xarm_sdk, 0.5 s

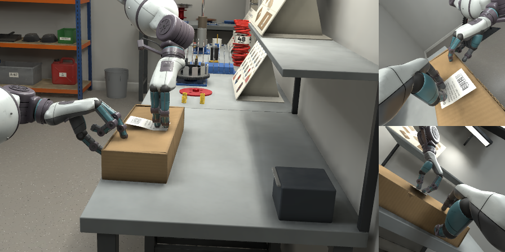R 610 -114 804, 67 -4 -74, 74 -3 67, 31, tips 21 23 153, 22 94 154, 9 54 93. L 726 -5 835, 1 1 -100, 3 100 1, 8, tips 21 -44 153, 29 -72 154, 6 -72 154. Base. Camera 848 -1324 1221, -3 96 -29, 100 5 4
right.set_servo_cartesian([610.1, -113.5, 803.6, 137.9, 0.5, 87.0])
right.set_gripper_position(218)
right.move_thumb(21.3, 23.0, 153.3)
right.move_index(21.9, 93.6, 154.2)
right.move_middle(9.0, 54.2, 92.8)
left.set_servo_cartesian([725.7, -5.0, 835.2, 179.6, 0.3, 178.0])
left.set_gripper_position(57)
left.move_thumb(21.4, -43.9, 153.1)
left.move_index(29.1, -72.5, 154.4)
left.move_middle(5.8, -72.1, 154.5)
base.move(0.0, 0.0, 0.0)

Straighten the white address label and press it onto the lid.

right.set_servo_cartesian([611.3, -113.3, 795.7, 138.1, 0.6, 87.0])
right.set_gripper_position(211)
right.move_thumb(20.9, 23.8, 153.3)
right.move_index(21.6, 91.7, 155.2)
right.move_middle(8.9, 54.2, 92.4)
left.set_servo_cartesian([726.7, -3.4, 823.4, 179.8, 0.1, 177.9])
left.set_gripper_position(86)
left.move_thumb(17.2, -40.0, 153.9)
left.move_index(30.1, -72.5, 155.4)
left.move_middle(5.5, -73.8, 155.5)
base.move(0.0, -0.1, 0.0)
